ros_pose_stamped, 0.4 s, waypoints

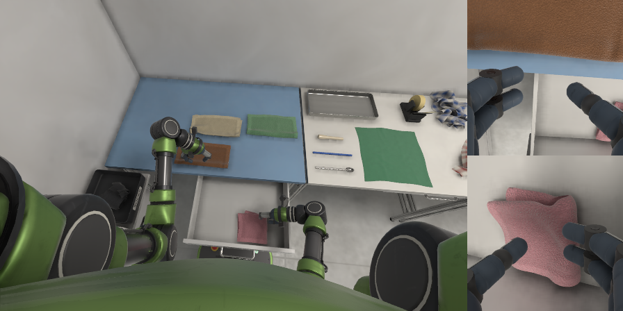R 272 -123 748, 0 42 -91, 0 -91 -42, 32, tips 0 -25 145, 12 24 146, -12 24 146. L 459 197 911, 5 0 -100, 0 -100 0, 40, tips 0 29 145, 12 -28 147, -12 -28 146. Base. Head 6 63. Camera 95 6 1692, 45 5 -89, 10 -99 0
right_pose: {position: {x: 0.2716, y: -0.1227, z: 0.7478}, orientation: {x: -0.976, y: 0.000, z: 0.002, w: 0.216}}
right_gripper: {position: 0.0324}
right_thumb: {thumb_x: 0.0000, thumb_y: -0.0253, thumb_z: 0.1453}
right_index: {index_x: 0.0115, index_y: 0.0240, index_z: 0.1465}
right_middle: {middle_x: -0.0115, middle_y: 0.0244, middle_z: 0.1465}
left_pose: {position: {x: 0.4589, y: 0.1967, z: 0.9113}, orientation: {x: -1.000, y: 0.002, z: -0.026, w: 0.002}}
left_gripper: {position: 0.0399}
left_thumb: {thumb_x: 0.0000, thumb_y: 0.0290, thumb_z: 0.1452}
left_index: {index_x: 0.0115, index_y: -0.0279, index_z: 0.1468}
left_middle: {middle_x: -0.0115, middle_y: -0.0280, middle_z: 0.1464}
base: {forward: 0.0000, left: 0.0000, turn_left: 0.000}
head: {pan: 0.101, tilt: 1.100}

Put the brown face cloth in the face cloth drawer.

right_pose: {position: {x: 0.3134, y: -0.0797, z: 0.8378}, orientation: {x: -0.999, y: 0.000, z: 0.001, w: 0.038}}
right_gripper: {position: 0.0322}
right_thumb: {thumb_x: 0.0000, thumb_y: -0.0250, thumb_z: 0.1455}
right_index: {index_x: 0.0115, index_y: 0.0243, index_z: 0.1463}
right_middle: {middle_x: -0.0115, middle_y: 0.0246, middle_z: 0.1465}
left_pose: {position: {x: 0.4585, y: 0.1969, z: 0.9115}, orientation: {x: -1.000, y: 0.002, z: -0.026, w: 0.001}}
left_thumb: {thumb_x: 0.0000, thumb_y: 0.0297, thumb_z: 0.1456}
left_index: {index_x: 0.0115, index_y: -0.0287, index_z: 0.1470}
left_middle: {middle_x: -0.0115, middle_y: -0.0286, middle_z: 0.1466}
base: {forward: 0.0001, left: 0.0000, turn_left: 0.000}
head: {pan: 0.103, tilt: 1.100}
